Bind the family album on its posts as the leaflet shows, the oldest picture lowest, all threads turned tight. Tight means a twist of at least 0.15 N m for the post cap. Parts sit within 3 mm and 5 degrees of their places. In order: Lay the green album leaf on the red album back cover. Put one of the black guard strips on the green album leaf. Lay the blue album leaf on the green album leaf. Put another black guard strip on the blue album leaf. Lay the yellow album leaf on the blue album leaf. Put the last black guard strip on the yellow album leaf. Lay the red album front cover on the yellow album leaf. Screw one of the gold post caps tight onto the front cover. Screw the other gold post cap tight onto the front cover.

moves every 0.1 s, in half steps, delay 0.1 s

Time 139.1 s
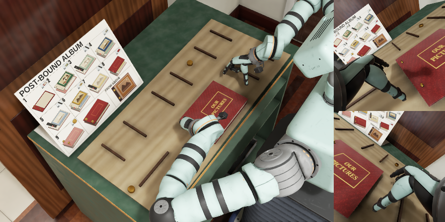C556 R546787481486597481420500560057t513492604i513587605m506536562e625726523 L504787423515597520580500440056t513508604i513415605m505464562e485742332

L502498499
hold
R502496499 L502496499
R502494499e494496502 L502494499e495498504
Re494500505 Le489502506
Re495510506 Le488510507
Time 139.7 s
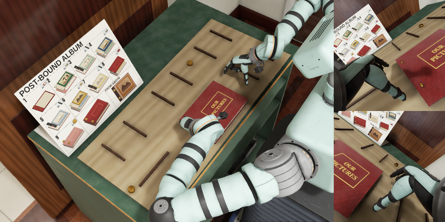C556 R546787481486597481420500560057t513492604i513587605m506536562e625725524 L504787423515597520580500440056t513508604i513415605m505464562e485741333

R502498499e496510505 L500498500e489510506
R502498499e497508502 L502498499e494506505
hold
hold
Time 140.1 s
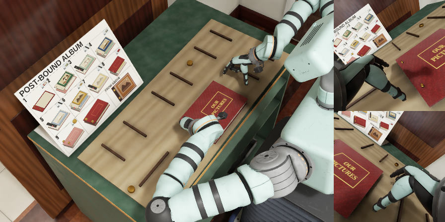C556 R546787481486597481420500560057t513492604i513587605m506536562e625727525 L503787423514597520580500440056t513508604i513415605m505464562e482743334

hold
hold
hold
hold
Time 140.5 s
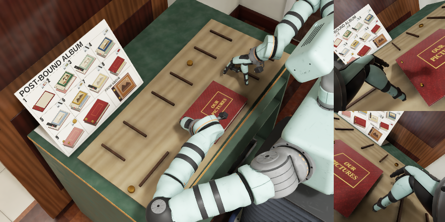C556 R546787481486597481420500560057t513492604i513587605m506536562e625727525 L504787423514597520580500440056t513508604i513415605m505464562e482743334

Li501498499m500500504
Lt500501500i503497499m499497520
Lt500502500i506496499m499477537
Li506495499m500457537
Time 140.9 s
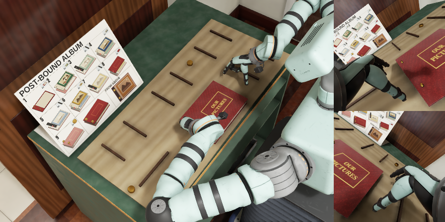C556 R546787481486597481420500560057t513492604i513587605m506536562e625727525 L504787423515597520580500440056t513509604i515416606m505464575e482743334

Lm501450523
Lm501468507
Lm501483500
hold
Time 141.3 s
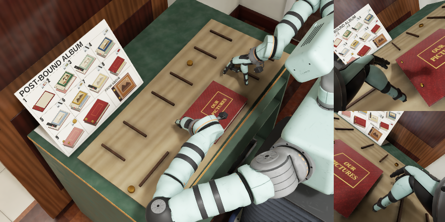C556 R546787481486597481420500560057t513492604i513587605m506536562e625727525 L504787423515597520580500440081t513510603i520411604m505415606e482743334

hold
hold
L502496516497504502500t499493501i500502501m500502500
L504496538493508508500t499488501i500508501m500508500
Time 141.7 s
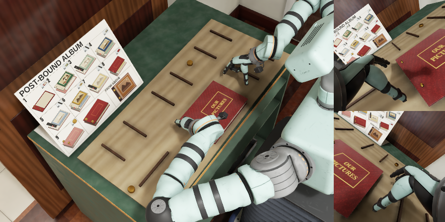C556 R546787481486597481420500560057t513492604i513587605m506536562e625727525 L504787424514597519580500440081t513510603i520411604m506411605e482743334

R502498499 L505496565490514513500t500484501i500512501m500512500
L505496588485520517500t500487500i500512500m500512500
R505496506 L505496600485522519500t500488500i500510500m500512500
R510496513 L507496606486522518500t500493500i500511500m500512500
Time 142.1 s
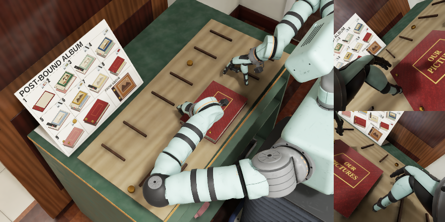C556 R546787481486597481420500560057t513492604i513587605m506536562e625727525 L504787439506599508572501431057t513494604i520424605m505423605e480746351

R519494528 L507496606493520513500t500492500i500501500m500502500
R529492544 L505496605496520508500t501479497i499507500m500506499
R536490556 L505498605500518503500t500498500i500503500m500504500
R537488565 L504498606501518502500m500505500
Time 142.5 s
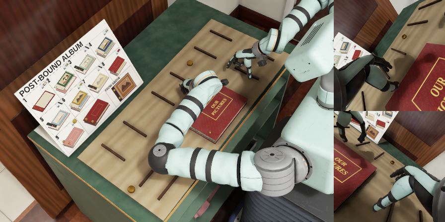C556 R551786489486597481420500560057t513492604i513586605m506536562e634724524 L504787463499600500560501420035t513479604i520432606m505431605e483746375

R540490568 L503500604504518502500i501502500
R540490568 L503500604506518501500
R539490566 L501500603504516499500
R535490561 L500500601503516500500
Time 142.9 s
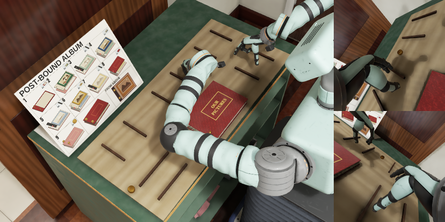C556 R559785504486597480420500560057t513492604i513586605m506536562e650717519 L505788487499600501549501413038t513485604i520435606m505435605e491748393

R530490548500502500500 L500504591504514502500
R521492534 L500510578504512502500
R511494517 L501516563
L501518550503504500500
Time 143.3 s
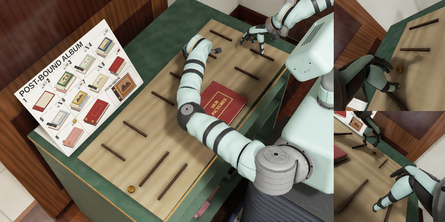C556 R565784515485597480420500560057t513492604i513586605m506536562e658712515 L505790507499600500540501408038t513486604i520435606m505435605e503746409

R500496497 L499514534
R500498497 L499508521504502502500
L499502508
L500498500503500500500
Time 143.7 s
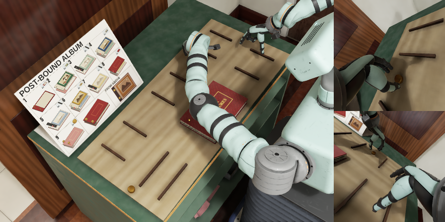C556 R565784515486597480420500561057t513492604i513586605m506536562e659712514 L505794514499600501538502408038t513486604i520435606m505435605e513746417

hold
R500496497
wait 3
L501496494
R499496496 L499496493
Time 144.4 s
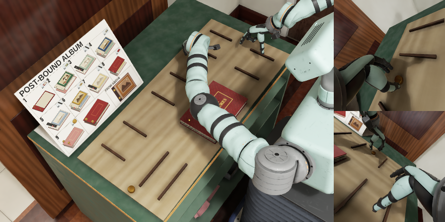C556 R565784515485597480420500561057t513492604i513586605m506536562e659712514 L505794515499600502538502408038t513486604i520435606m505435605e514746417

L499496493
hold
hold
hold
L501504494
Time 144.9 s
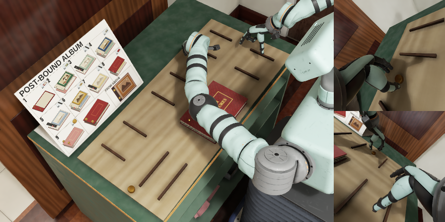C556 R565784515486597480420500561057t513492604i513586605m506536562e659712514 L504794514499600502538502408038t513486604i520435606m505435605e513746417

L499514496
L498522497
L499524496
L502518496
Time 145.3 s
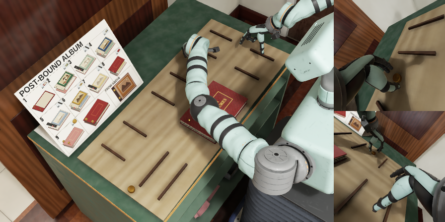C556 R565784515486597480420500561057t513492604i513586605m506536562e659712514 L504797514499600502538502408038t513486604i520435606m505435605e514748417

L502512496
L502506496
L499502496
L499502496
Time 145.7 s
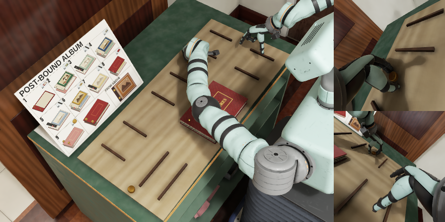C556 R565784515485597480420500561057t513492604i513586605m506536562e659712514 L504801514499600502538502408038t513486604i520435606m505435605e515749417

hold
Lt500501500
hold
R500496497 Lt500498500i500504499m500503500
L499498496t500496500i500506499m500505500
L499494498i500506500m500505500
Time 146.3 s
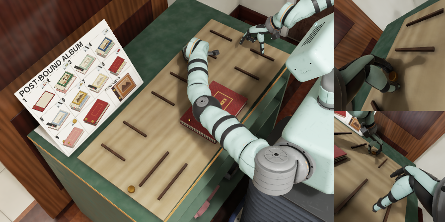C556 R565784515486597480420500561057t513492604i513586605m506536562e659712514 L504801514499600502538502408038t513486604i520436606m505435605e515749418

L499494498t500496500i500504500m500505500
Lt500496500i500504500m500505500
Lt500496500i500505500m500505500
Lt500496500m500505500
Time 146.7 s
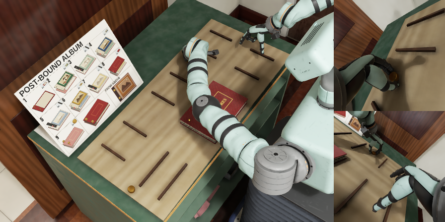C556 R565784515486597480420500561057t513492604i513586605m506536562e659712514 L504801515499600502538502408027t513482604i520442605m505442605e515749418

Lt500496500i500504500m500505500
Lt500496500i499500500m500505500
Lt500499500i499501500m500501500
Lt500492498i499504499m500503498
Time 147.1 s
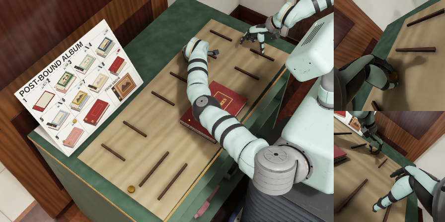C556 R565783515485597480420500561057t513492604i513586605m506536562e659712514 L504801514499600502538502408020t513479605i520445605m505447606e515749418

Lt501486496i499508498m500505497
L502492493
L502480493t501487497i499508498m499506498
L501468494
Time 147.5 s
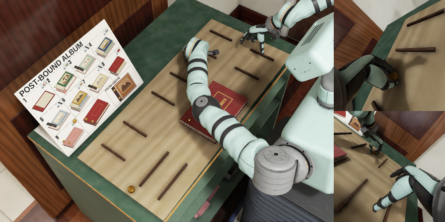C556 R565784515486597480420500561057t513492604i513586605m506536562e659712514 L504800514499600502538502408017t513477604i520446605m506448605e515749417

R499496496 L500454490500498500500t501487497
R497498492 L499446483t501486496m500506498e474476490
R490500480497496502500 L500448464500496500500t502485495i499509497e458480475
R481502466494492505500 L500458444500494500500t502484495i498510497m500507497e446492456
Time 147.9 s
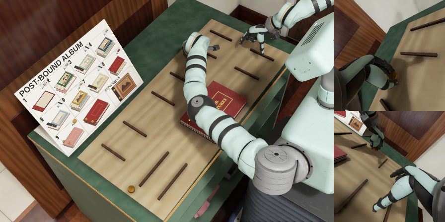C556 R565784515485597480420500561057t513492604i513586605m506536562e658712515 L504792513499600502539503408017t512477604i520446606m505448605e510746415

R470504448491488505500 L498474423500492500500t502483494i498511496e437504442
R461506434488486507500 L496486407499488498500m500508497e437508432
R458508429486486508500 L497494398499486498500
R458508429486486508500 L497494396499486498500
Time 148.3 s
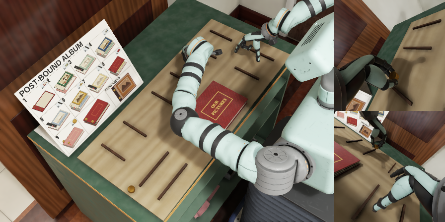C556 R558785504484595472416501554057t513492604i513586605m506536562e653716518 L503786497498600503545503411016t512476604i520446605m505449605e496746402

R458508429486484508500e447528523 L497494396499486498500
R456508428485484507500 L499494397497486500500
R456508428485484507500 L499496397496484498500
R458508429485484509500 L497496396496484498500
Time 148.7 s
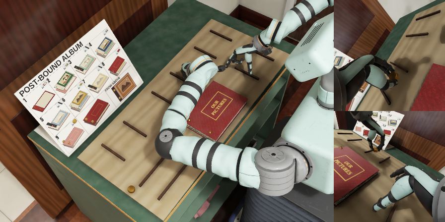C556 R549788488483590460410502543057t513492604i513586605m506536562e642722522 L503785475498600504555504416016t512476604i520447605m505449605e486747385

R459508431486486508500 L497496398497486500500
R462510435488488507500 L498496403499486498500
R469514451489490506500 L498496413499488498500
R480516468494492505500 L499498427497490500500
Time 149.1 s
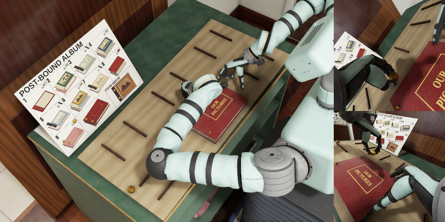C556 R540790473483584449406501533057t513492604i513586605m506536562e630732525 L503784453498600503564504423016t512476604i520447605m505449605e481745369

R492518483 L499500447497494500500
R501516494498500501500 L500500464497496500500
R502510499 L501500479
R502506499 L501498489
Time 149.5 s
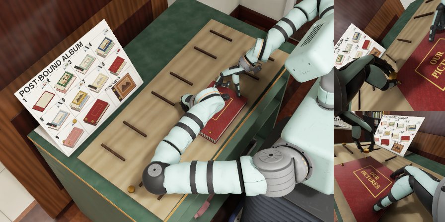C556 R537794468483582445404500529057t513492604i513586605m506536562e626738524 L502785441498600503568503427016t512476604i520447605m505449605e479743359

L501498494
hold
Rt499500500
Ri499500500
Rt498500500
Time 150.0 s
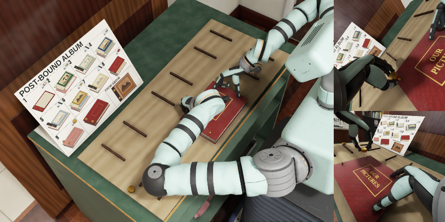C556 R537795468483582445404500530057t514492604i513587605m506536562e626739524 L502785440498600502568503427016t512476604i520447605m505449605e479743358

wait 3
L501498502
Rt498501500
Ri499500499
L502496499
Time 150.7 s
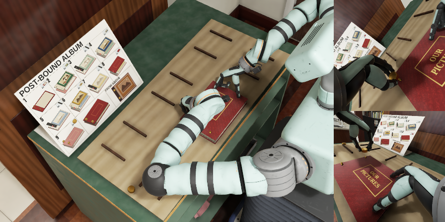C556 R537795468483582445404500530057t513491604i513586605m506536562e626739524 L502785440498600502568503427016t512476604i520447605m505449605e479743358

hold
hold
Rt497501500i499498500 Le498490501
Rt497502500i499496501 Le495454506
